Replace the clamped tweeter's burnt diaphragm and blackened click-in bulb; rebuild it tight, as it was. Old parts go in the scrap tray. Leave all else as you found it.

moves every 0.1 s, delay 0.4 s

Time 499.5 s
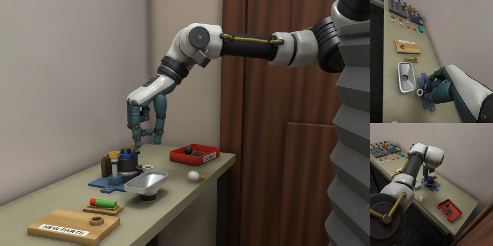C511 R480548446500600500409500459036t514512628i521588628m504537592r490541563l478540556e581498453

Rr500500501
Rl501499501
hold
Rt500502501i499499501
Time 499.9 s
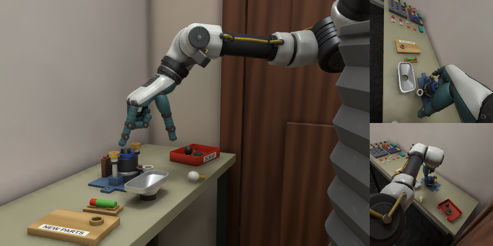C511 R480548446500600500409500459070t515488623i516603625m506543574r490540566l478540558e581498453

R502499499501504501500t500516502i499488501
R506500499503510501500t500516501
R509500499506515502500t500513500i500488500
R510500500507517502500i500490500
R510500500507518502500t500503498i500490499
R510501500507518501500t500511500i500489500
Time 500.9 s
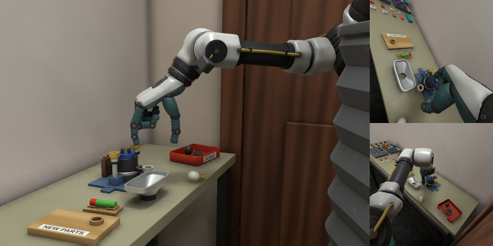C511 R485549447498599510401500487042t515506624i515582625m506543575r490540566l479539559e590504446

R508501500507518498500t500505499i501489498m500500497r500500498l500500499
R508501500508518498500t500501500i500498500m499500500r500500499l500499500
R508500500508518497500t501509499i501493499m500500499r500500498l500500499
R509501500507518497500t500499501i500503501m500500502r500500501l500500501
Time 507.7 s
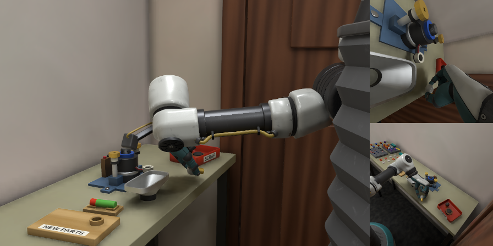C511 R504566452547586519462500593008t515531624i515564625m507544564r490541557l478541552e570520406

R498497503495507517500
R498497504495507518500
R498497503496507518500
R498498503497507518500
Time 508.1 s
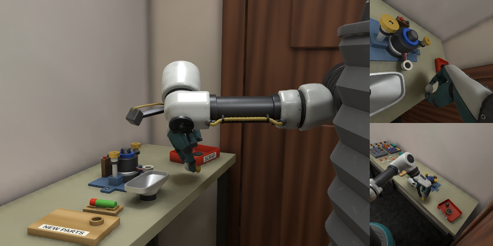C511 R502565454527596508471500596009t515530624i515564625m507545563r490542556l478542551e576520412

R498499503497507518500
R498499503497506518500
R498499503498506518500
R498499503498507517500
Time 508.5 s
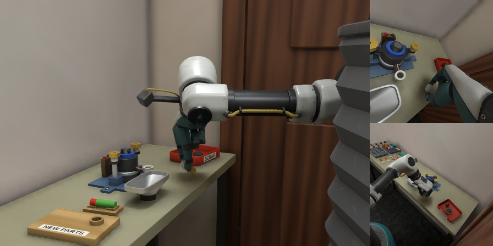C511 R500565455502600500481500598009t515530624i515564625m507545563r490543556l478542551e584518418

R498499503498507518500
R498500503499507518500
R498501503500507518500
R498500503500507518500
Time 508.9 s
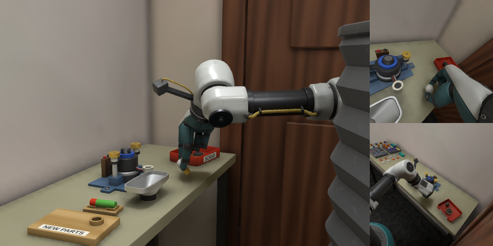C511 R499565457477597497491500600009t515530624i515564625m507545563r490543556l478542551e592517422

R498500502500507518500
R497500502501507518500
R497501502501507517500
R497501501501505515500
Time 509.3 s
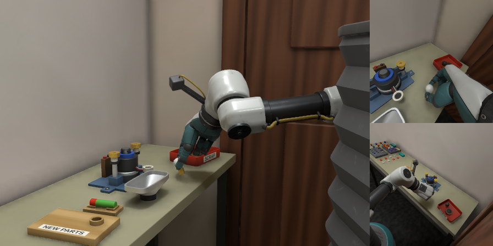C511 R497565458452588500501500600009t515530624i515564625m507545563r490543556l478542551e599515423

R498500500501503509500
hold
hold
hold
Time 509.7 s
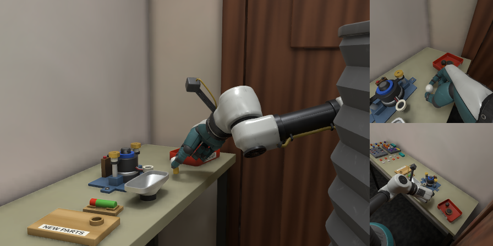C511 R495565460433574506510500600009t515530624i515564625m507545563r490543556l478542551e602515421

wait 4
R499499499
R499500499
R499502499
R499503499
R500503499
R500502499
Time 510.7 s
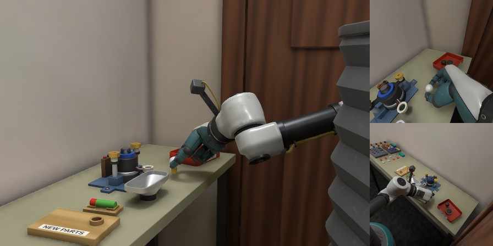C511 R495565460431572507511500599009t515530624i515564625m507545563r490543556l478542551e602515420

R500502499
hold
hold
hold
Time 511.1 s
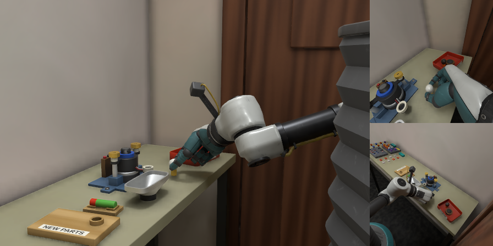C511 R495567460431572507511500599009t515530624i515564625m507545563r490543556l478542551e602516420

Rt500503499i500497499
R499498500t500499500i500501500
Rt500498500i500502500
Rt500496500i500504500
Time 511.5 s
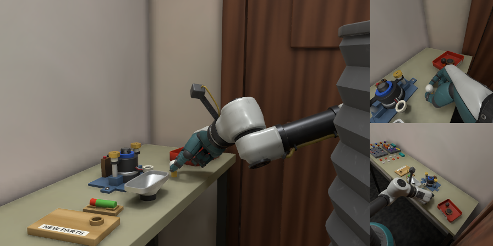C511 R495567460431572507511500599009t515530624i515564625m507545563r490543556l478542551e602516420

Rt500493500i500507500m500499503r500498502l500499502
Rt500493500m500499507r500499504l501498503
R501496498m500499509r501497505l501498506
R503492498r500499506l500500504
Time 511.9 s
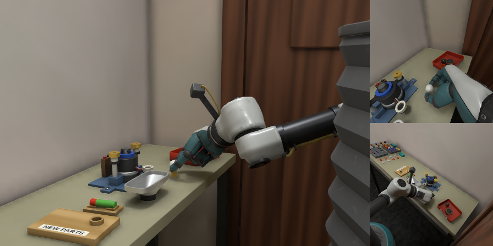C511 R495567460431572507511500599012t515528624i515566625m507545563r490543556l478542551e602516420

R505488498m500500505r500500504l500500503
R505485499r500500504l500500502
R503483499r500500502
R501484499t500500501r500500502
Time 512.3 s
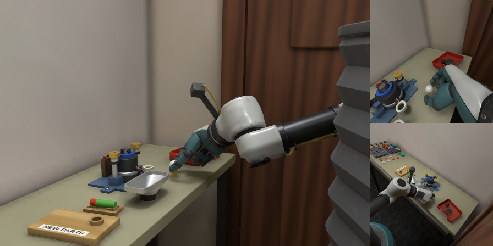C511 R495566460431572507511500599021t515522624i515572625m507543571r490540561l478540556e603515420

R500486499l501500501
R500488499r500500501
R500492499r500500501
Rl500499501
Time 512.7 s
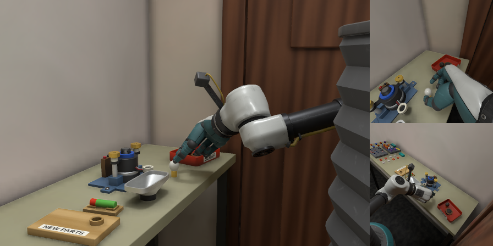C511 R497560460431572507511500599022t515521624i515572625m507543574r490540565l478540558e606514423

hold
hold
R498498500500495497500
R497498500500490493500
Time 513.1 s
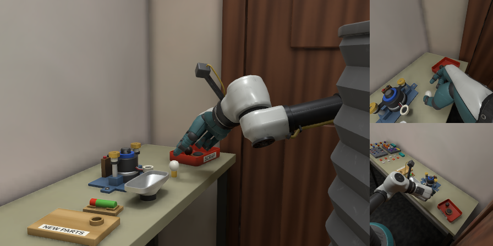C511 R497557460431572507511500599022t515521625i515572625m507543574r490540566l479539559e606513424

R497497500500487490500
R497498500500486489500
R496497501501485489500
R496498501501485489500
R496497500502485489500
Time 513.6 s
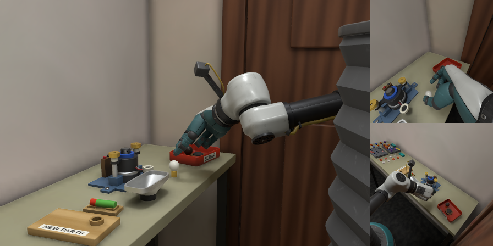C511 R497557460435576501502500600022t515521625i515572625m507543574r490540566l478539560e607511428

R496498500503485489500
R496497499503485489500
R496497499504485489500
R496498499505485490500
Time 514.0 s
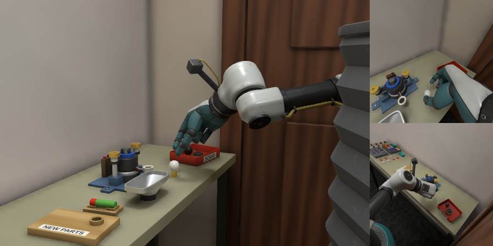C511 R496557460449586490480500598022t515521625i515572625m507543574r490540566l478539560e605507437

R496498500505485490500
R496498499505485490500
R496498499506485491500
R496498498507485491500
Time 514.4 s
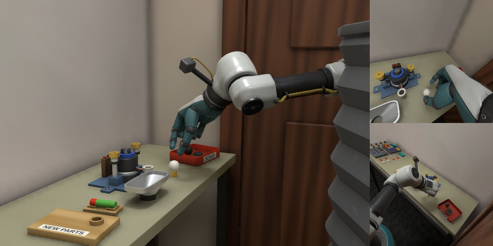C511 R495557460466593485460500591022t515521625i515572625m507543574r490540566l478539560e602505442

R496498498507485491500
R496498498507485491500
R497499499508485492500
R497499498508486493500
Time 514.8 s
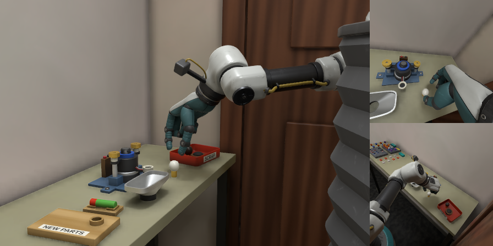C511 R495557460482597487441500581022t515521625i515572625m507543574r490540566l478539560e599504444

R498499498506489494500
R498498498504493497500
hold
hold
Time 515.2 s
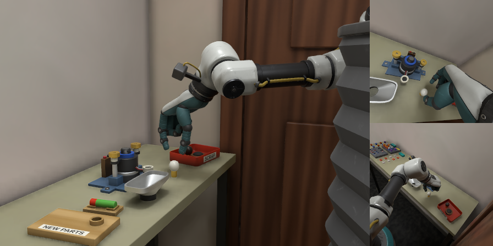C511 R494557460496600495425500566022t515521625i515572625m507543574r490540566l478539560e595505443

hold
Rt500496500i500505501m499500504
Rt500486501i501513502m499502520
Rt500475500i503522501m498523542
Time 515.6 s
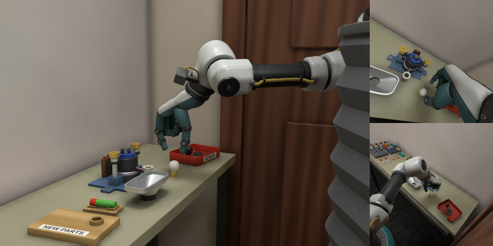C511 R494556460500600500419500559022t515521625i515572625m507543574r490540566l478539560e594506442

Rt500472499i506526499m498556546
Rt500479497i506518498m501554530
Ri506511498m502541510
Rm502518500
hold
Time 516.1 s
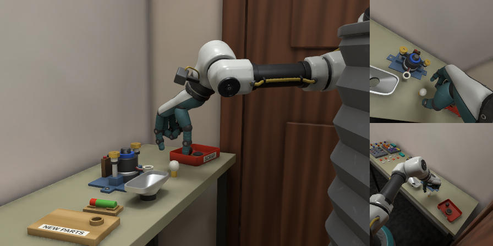C511 R494556460500600500419500559052t515504626i517590627m505552606r490540566l478539560e594506442

hold
hold
hold
R500502499t500504501i500498501m500498500
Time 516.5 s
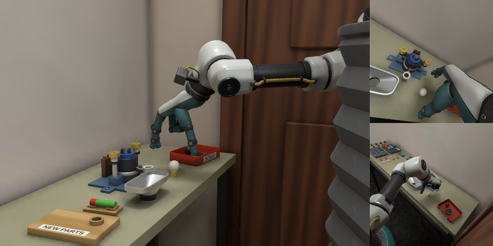C511 R494556460500600500419500559096t515488623i524604625m506604626r490540566l478539560e594506442

R500505499t500517502i500488501m500488500
R500506499
R499505499t500514501i500489500m500488500
R500503499t500510500i500490500m500488500
Rt500510500i500489500m500488500
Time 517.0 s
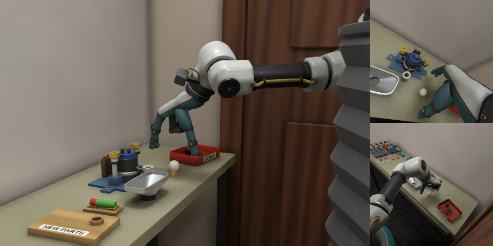C511 R494558460500600500420500559094t515493624i524601626m506602625r490540566l478539560e594507442

Rt500512500i500489500m500488500
Rt500510500i500490500m500488500
Rt500509500i500489500m500488500
Rt501498500i500499500m500499500
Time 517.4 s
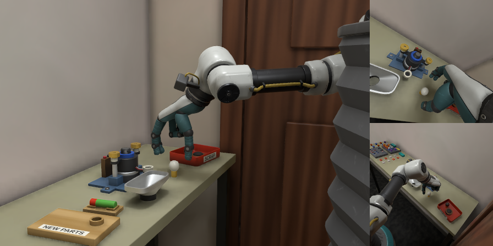C511 R494560460500600500420500559061t515510625i524586626m506586625r490540566l478539560e594507440

Rt501504499i500496499m500497499r500500499l500501499
Ri500495500m500496500r500499500l501500500
Ri500494500m500495500r500500501
Rt499500500i500499500m501500500r500500501
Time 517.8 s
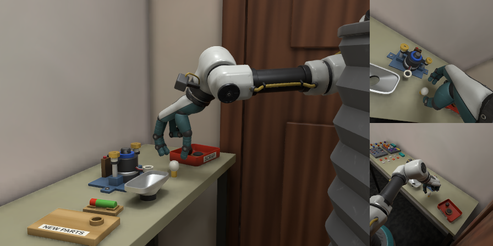C511 R494559460500600500420500559039t515520625i524574626m506573626r490540566l478539560e594507440

Rt500505499i500498499m500498499r500501499l500500499
R499501499t499500500i500498500m500499500r500500499l500501500
R500504499t500504500i500496500m500496500r500500498l500500499
R500509498t500505499i500496499m500496499r500500497l500500497
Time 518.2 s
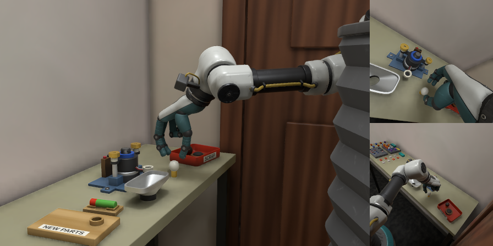C511 R494559460500600500419500559034t515522624i524571625m507571625r490540567l479539560e594507440

R500513498t500499500i500501500m500501500r500500501l500500501
R500514499t500498500m500502500l500500501
R500510499t500497501r500500502
R500505499
hold
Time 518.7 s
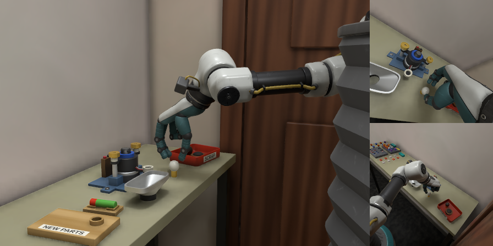C511 R494562460500600500419500559025t515527623i524566625m506567624r490540564l479539558e594509438

hold
hold
Rt500505500i500495500m500496500
hold
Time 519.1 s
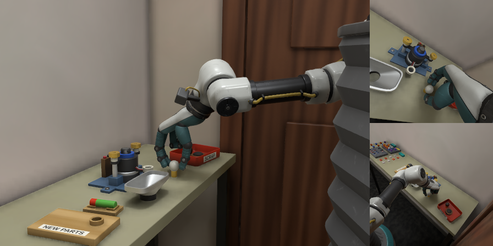C511 R494566460500600500420500559031t515524624i524569625m506570625r490540566l479539559e594510436

Rt500505500i500495500m500496500
Rt500504500i500495500m500496500
Rt500504500i500495500m500496500
Rt500504500i500495500m500496500
Rt500501500i500499500m499500500
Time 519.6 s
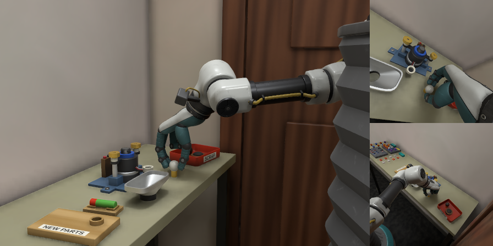C511 R494566460500600500420500559022t515529624i524565625m506566625r490540566l479539559e594510436

Rt501508498i499496499m500498499r500500499l500500499
Rt501515495i499493497m500495497r500500497l501500497
Rt502519494i498491497m500492497
Rr500500497
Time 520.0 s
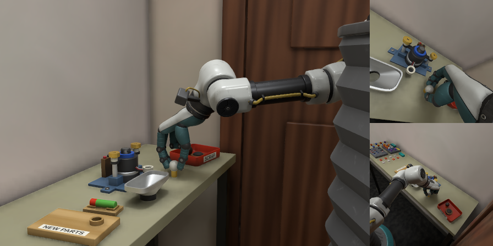C511 R494566460500600500419500559018t515529625i524561626m506563625r490540566l479539559e594510436

Rt502518494i498490497m499491497r500500497l501500497
hold
Rr500500497
Rr500500497l500500498
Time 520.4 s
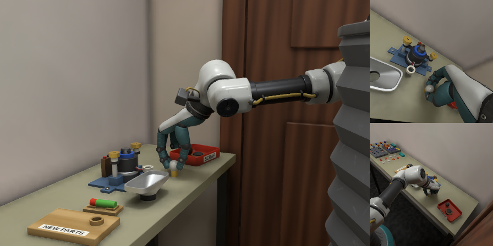C511 R494566460500600500420500559015t515532624i524561626m506563625r490540563l479539557e594510436

hold
R500495499
R500492499r499501498l500501499
R499489499
R499488499500499500500
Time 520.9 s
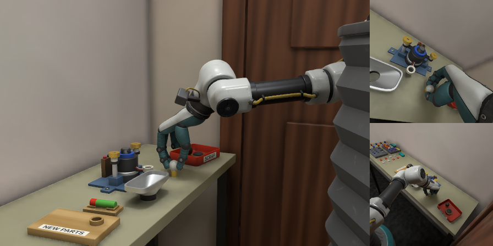C511 R494566460500600500420500559015t515532624i524561626m506563625r491540559l479539554e594510436

R499484498500490500500r500501499l500501499
R498480497500480500500
R494477494500474500500
R490477491500471500500i498490496r500502499l500501499
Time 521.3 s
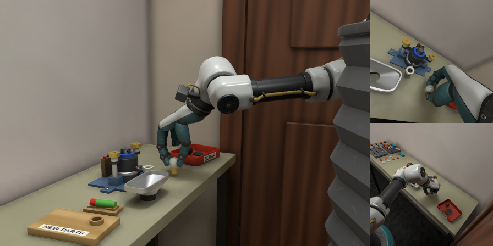C511 R494563459500600500419500559015t515532624i524561626m506563625r490540557l479540552e594509438

R487480487500470500500
R484484484500470500500
R482488482500471500500
R482492481500470500500
